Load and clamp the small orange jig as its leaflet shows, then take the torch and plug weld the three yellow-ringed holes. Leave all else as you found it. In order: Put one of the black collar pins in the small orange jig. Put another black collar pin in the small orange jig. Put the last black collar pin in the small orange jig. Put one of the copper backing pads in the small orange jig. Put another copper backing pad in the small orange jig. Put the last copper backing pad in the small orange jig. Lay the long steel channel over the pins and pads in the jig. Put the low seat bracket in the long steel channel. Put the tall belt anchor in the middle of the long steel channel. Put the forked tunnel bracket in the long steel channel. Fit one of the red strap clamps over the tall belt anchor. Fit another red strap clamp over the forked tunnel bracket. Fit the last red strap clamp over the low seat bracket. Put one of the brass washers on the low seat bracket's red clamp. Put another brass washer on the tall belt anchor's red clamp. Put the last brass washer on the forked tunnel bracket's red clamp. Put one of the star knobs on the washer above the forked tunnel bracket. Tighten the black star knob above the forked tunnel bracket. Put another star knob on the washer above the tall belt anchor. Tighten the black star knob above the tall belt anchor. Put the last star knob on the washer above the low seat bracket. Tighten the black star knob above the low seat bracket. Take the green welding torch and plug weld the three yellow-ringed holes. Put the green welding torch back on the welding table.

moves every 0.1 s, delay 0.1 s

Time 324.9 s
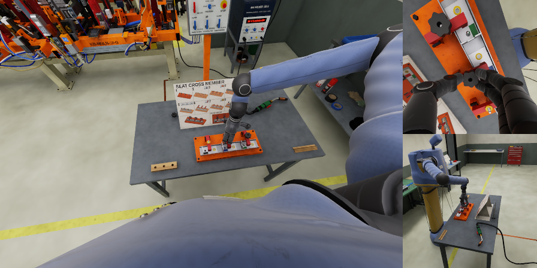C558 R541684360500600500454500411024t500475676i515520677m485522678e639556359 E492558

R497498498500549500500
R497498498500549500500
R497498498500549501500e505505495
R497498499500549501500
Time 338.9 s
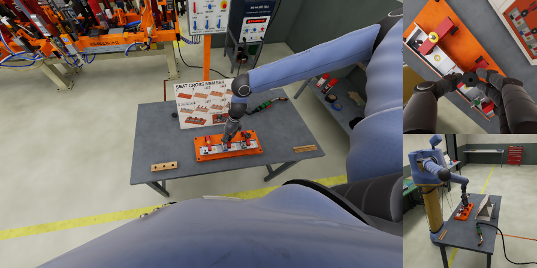C558 R541685360500600500565500576027t500474677i515523678m485525679e635548362 E492558

R500499499500548500500t500521491i500484494m500481493
R499498499500549500500t500520492e505505497
R499498498500550500500t500520492m500482494
R499498498500550500500
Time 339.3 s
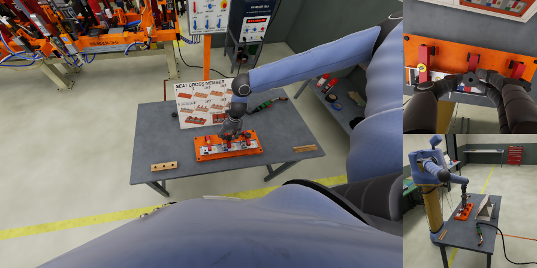C558 R541685360500600500599500517024t500476676i515522678m485523678e636549361 E492558

R500498498500549500500e506508495
R500498498500549500500
R499498497500549500500e506506496
R499498497500550500500
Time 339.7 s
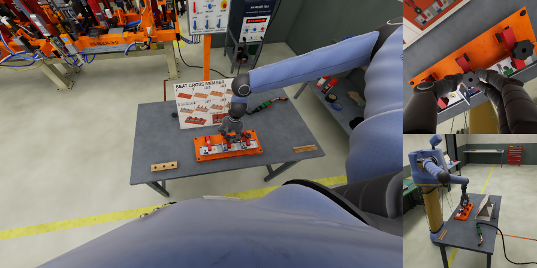C558 R541685360500600500585500448024t500476676i515521678m485523678e637552360 E492558

R499498497500549500500e504504497
R499498497500549500500
R498498497500549500500
R498498497500549500500e506507496
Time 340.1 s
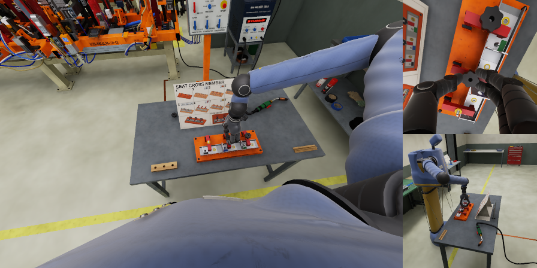C558 R541685360500600500530500405024t500475676i515521678m485523678e638554359 E492558

R498498497500549500500
R498498497500549500500e504504497
R498498497500550500500
R497498498500549500500e504505497
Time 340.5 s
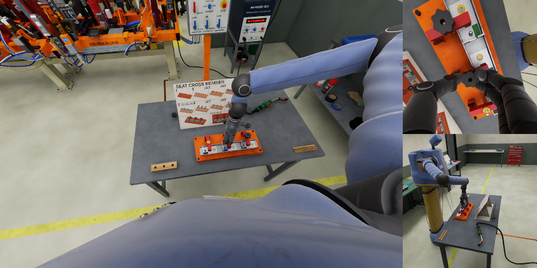C558 R541685360500600500460500408024t500475676i515520677m485522678e639557359 E492558

R497498498500549501500
R497498498500549501500e505506495
R497498498500549500500
R497498498500549500500e502503498
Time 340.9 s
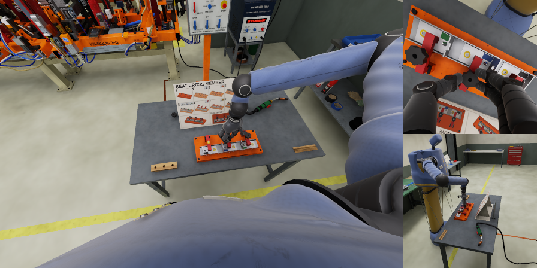C558 R541685360500600500410500457024t500474676i515520677m485522678e640559358 E492558

R497498498500550500500
R497498498500550500500
R497498498500549500500e506506496
R497498499500549501500
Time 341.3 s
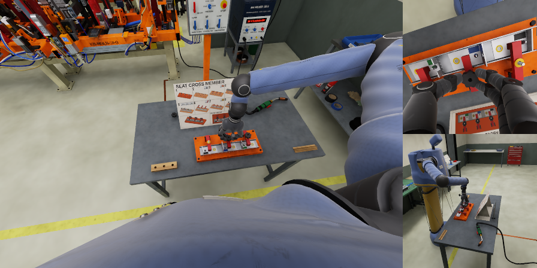C558 R541685360501600500404500527024t500474676i515520677m485522678e640561358 E492558

R497498499500549501500e504503496
R497498499500549500500
R497498499500549500500
R498498499500544500500e504505496
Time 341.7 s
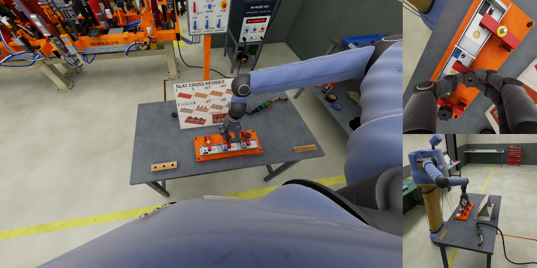C558 R541685360500600500445500583024t500475676i515520677m485523678e640562357 E492558

R498498499500527500500
hold
Rt500521492i500487496
hold
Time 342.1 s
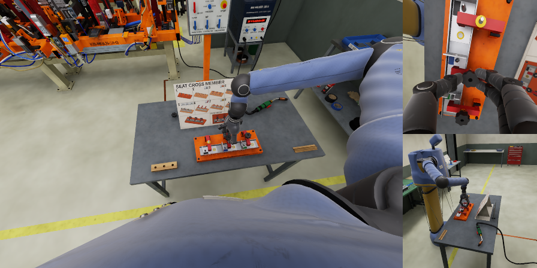C558 R541685360500600500474500596024t500475676i515520678m485523678e641564357 E492558

Rt500514495i500492497m500489496
R498499499500498500500t500503499i500498499m500497499
R498499499500495500500t500499500i500501500m500501500
R498498499500489500500t500498500i500502500m500502500
R499499498500480500500t500497500i500503500m500503500
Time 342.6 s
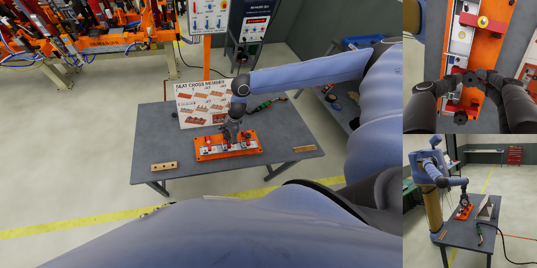C558 R541685360500600500468500595027t500473677i515521678m485524679e641564357 E492558

R499499498500467500500t500496500i500507500m500506500e503496499
R500499499500457500500t500496500m500506500
R500498499501452500500t500498500i500505500
R500498499500452500500m500501499e503494499
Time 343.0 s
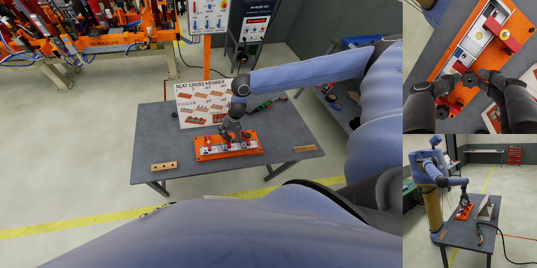C558 R541685360500600500426500567037t500469677i515528678m485530679e641562357 E492558

R500498499500452500500t500501500
R499498500500451500500i500501500m500499500
R499499499500451500500e501497499
R499499499500452500500
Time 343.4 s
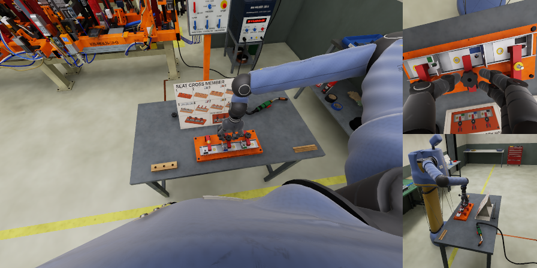C558 R541685360500600500400500503038t500469677i515529678m485530678e641561358 E492558

R499499499501452500500e500494500
R500499499501452500500
R499498500500451500500
R499499499500451500500e501497499
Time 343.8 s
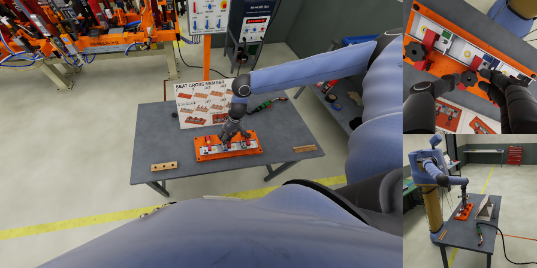C558 R541685360500600500422500437038t500469677i515529678m485530678e640558358 E492558

R499499499500454500500
R500498499500471500500
hold
hold
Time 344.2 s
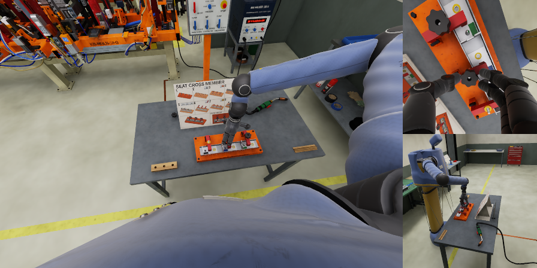C558 R541685360500600500464500407038t500469677i515529678m485530678e639557359 E492558

R499499499
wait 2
Rt500505500i500495500m500494500
R499498499501502500500
R499498499501504500500t500501500m500494500
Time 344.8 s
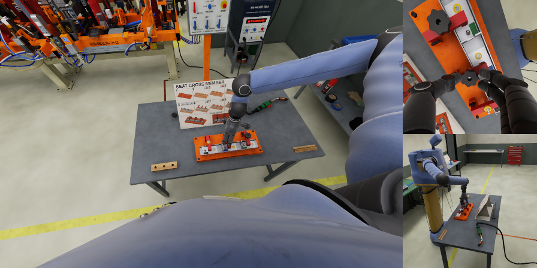C558 R541685360500600500464500407034t500471677i515528678m485528678e640557359 E492558

R499499498500507500500i500495500m500494499
R499499498500514499500i500496500m500494499e501500500
R499499498500522499500i500496501m500494500
R499499499500533500500i500495500m500500501
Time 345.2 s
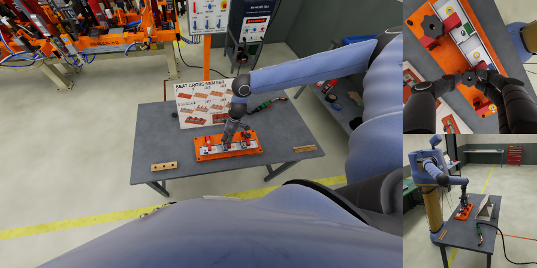C558 R541685360500600500449500414029t500470677i515522678m485521678e639557359 E492558

R499499499500543500500i500495500m500501500e506505496
R499499498500548500500t500502499i500498499m500497499
R498498499500549500500t500510497i500495498m500489496e503505497
R498498500500549500500t500518494i500490496m500483494
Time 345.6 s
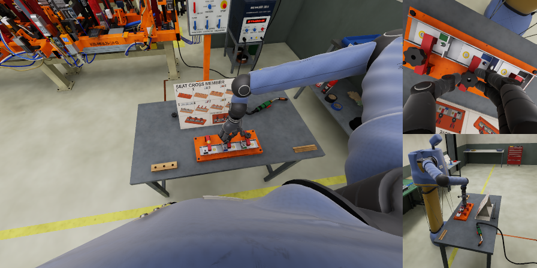C558 R541685360500600500409500459028t500470677i515519678m485522679e640559358 E492558

R499499499500548500500t500522492i500486495m500481493e504502497
R499499498500544500500i500488495
R499498500500528500500t500520493i500490496
Ri500492497m500480493
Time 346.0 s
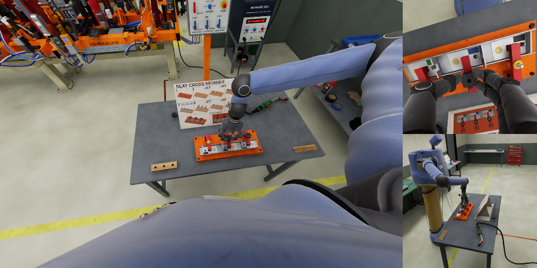C558 R541685360500600500402500522023t500473676i515515677m485522678e640560358 E492558

Rm500479492
hold
Rt500514496i500494498m500485495
Rt500504499i500498499m500495499
Rt500499500i500501500m500501500
Rt500498500i500502500m500502500
Rt500497500i500504500m500503500
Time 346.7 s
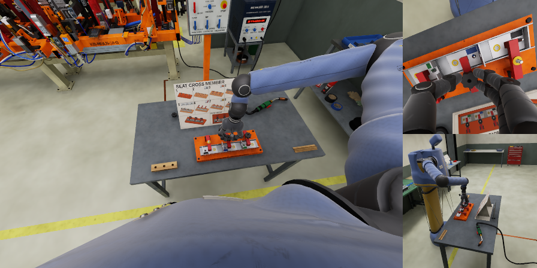C558 R541685360500600500403500525025t500472676i515516677m485523679e641561358 E492558

Rt500496500i500506500m500504500
Rt500495500i500514500m500507499
Rt500498500i500514500m500505499
Rt500501500i500510500
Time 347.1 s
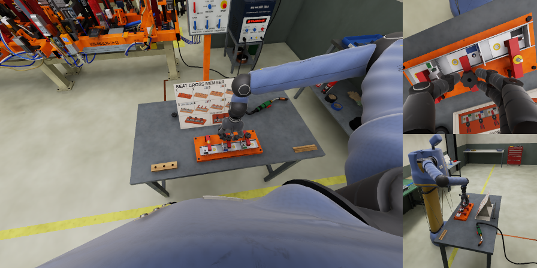C558 R541685360500600500403500526035t500467676i515522677m485528679e641561358 E492558

Ri500503501
Ri500499501
hold
Rm500499500
hold
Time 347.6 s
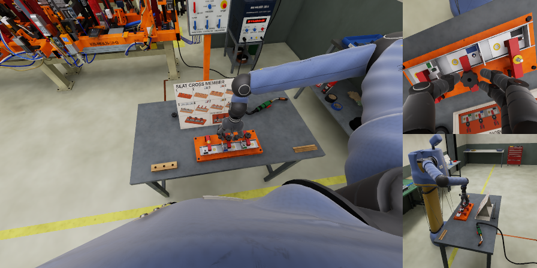C558 R541685360500600500403500526039t500468676i515531678m485530678e640561358 E492558

hold
R499487499t500499500i500501500m500501500
R496475499500501500500e500477502
R483471502501504499500e483467515
R467475504501506498500
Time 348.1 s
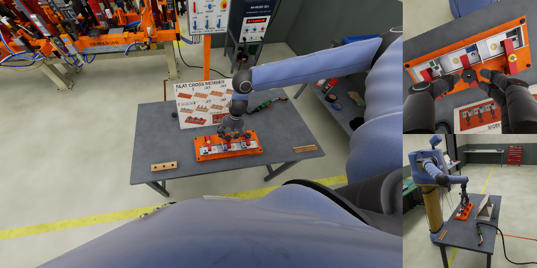C558 R540679360499600500404499527041t500468676i515531678m485531678e640557358 E492558

R451487508500509498500e450490533
R440499511500512498500
R436506512501513497500
R434506511502513497500
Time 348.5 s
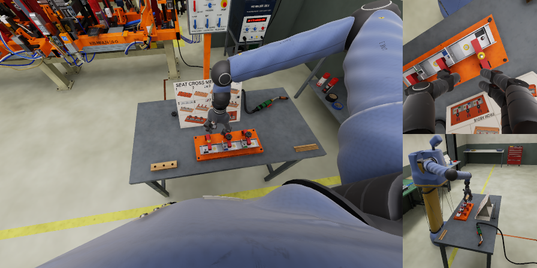C558 R519673364502600501409502541041t500467676i515531678m485531678e620548371 E492558

R435508510502513498500e429511524
R435506510502513499500e433507519
R435507510502513499500
R435508511503513498500
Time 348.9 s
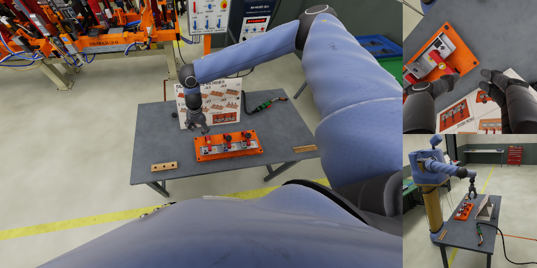C558 R492678369506600502418504557041t500467676i515531678m485531678e589553382 E492558

R435506513503513498500
R435507514503513499500e432508503
R441508522503514499500e431486501
R448508534504515499500e431471499
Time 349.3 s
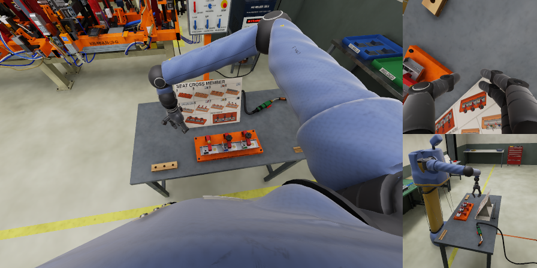C558 R466683375510599503431505572041t500467676i515531678m485531678e559559385 E492558

R462509548504515499500e448483497
R476506559504515499500e468499496
R490506564504514499500e480510497
R496508564504513499500e483511496
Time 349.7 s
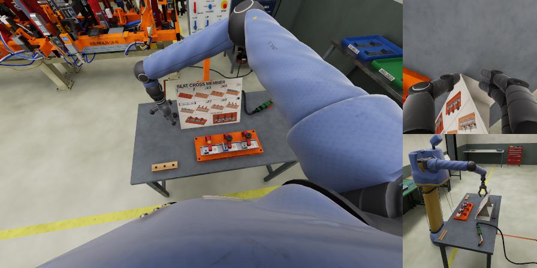C558 R452687396514599504449504586041t500467676i515531678m485531678e537552384 E492558

R499509558504511500500e484512497
R499509548504509500500e483513497
R500513528503505500500
R500514512502502500500
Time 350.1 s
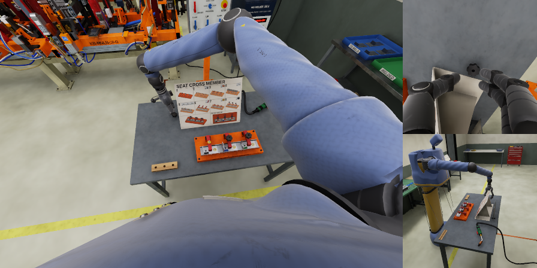C558 R451690418516599505463502593041t500467676i515531678m485531678e529556382 E492558

R502510502
hold
hold
hold
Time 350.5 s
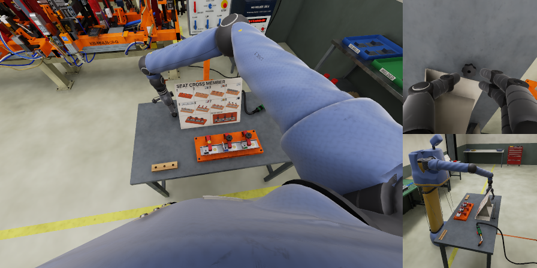C558 R451694420516599506464501593041t500467676i515531678m485531678e528559382 E492558

hold
R498509498
R498518497501499500500
R500521497
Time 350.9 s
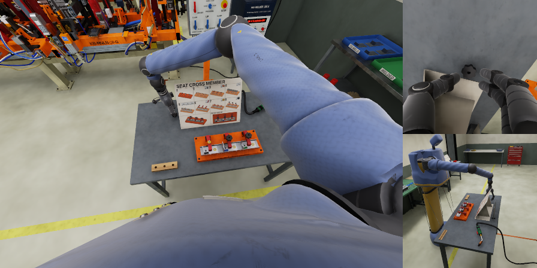C558 R451697420516599506463500593041t500467676i515531678m485531678e527560382 E492558

R501516499
R501509500
hold
R500499498
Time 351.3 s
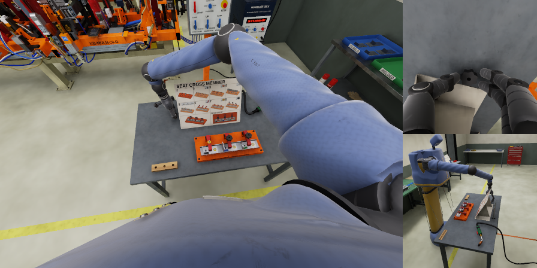C558 R451703419516598507463500593041t500467676i515531678m485531678e526565381 E492558

hold
Rt500504500i500495500m500496500
Rt500505500i500494500m500495500
hold
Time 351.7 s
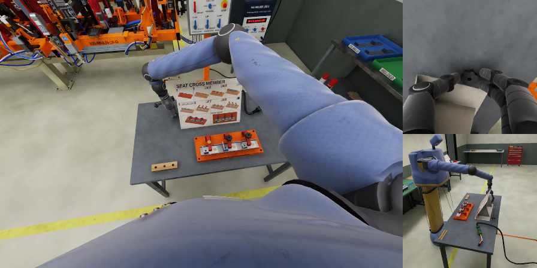C558 R452703419516599507463500593038t500469676i515529678m485530678e527565381 E492558

Rt500505500i500494500m500495500
Rt500505500i500494500m500495500
Ri500494500m500495500
Rt500501500i500499500m500499500
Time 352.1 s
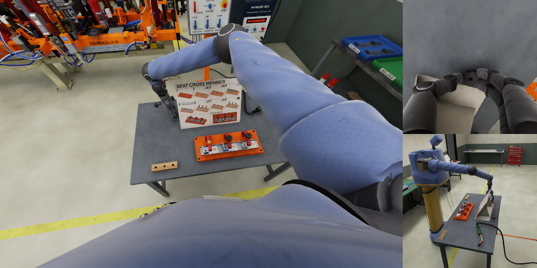C558 R452703419516599507463500593027t500474677i515523679m485524678e527565381 E492558

Rt500504499i500497499m500498499
Rt500507498i500495498m500496499
Rt500509497i500493497m500494498
Rt500508497
Rt500509497i500493498m500494498
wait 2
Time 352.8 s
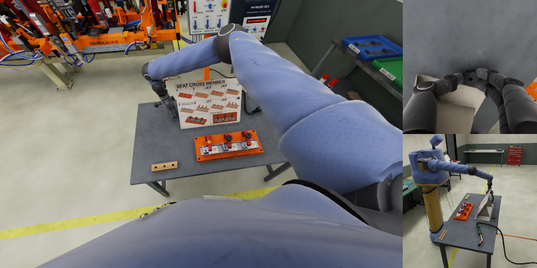C558 R452703419516599507463500593026t500475676i515523678m485524678e527565381 E492558

R490498498e484501497
R482498496
R479498495
R485499497
